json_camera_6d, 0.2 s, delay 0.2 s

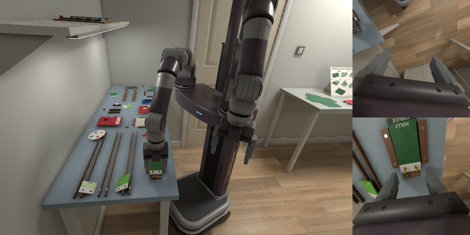R -85 213 738, -5 88 48, 99 -2 14, 62. L 173 118 572, -6 88 47, 91 24 -34, 94. Base. Camera 586, 6 -88 -48
{"right": {"position": [-0.085, 0.213, 0.738], "rotation": [-0.129, -0.483, 0.866, 0.990, -0.019, 0.136], "gripper": 0.062}, "left": {"position": [0.173, 0.118, 0.572], "rotation": [0.411, -0.412, 0.813, 0.909, 0.245, -0.336], "gripper": 0.094}, "base": [0.000, 0.000, 0.000]}

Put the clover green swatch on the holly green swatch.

{"right": {"position": [-0.106, 0.151, 0.761], "rotation": [0.076, -0.474, 0.877, 0.996, 0.080, -0.043], "gripper": 0.062}, "left": {"position": [0.173, 0.117, 0.572], "rotation": [0.411, -0.412, 0.813, 0.909, 0.245, -0.336], "gripper": 0.094}, "base": [0.000, 0.000, 0.000]}
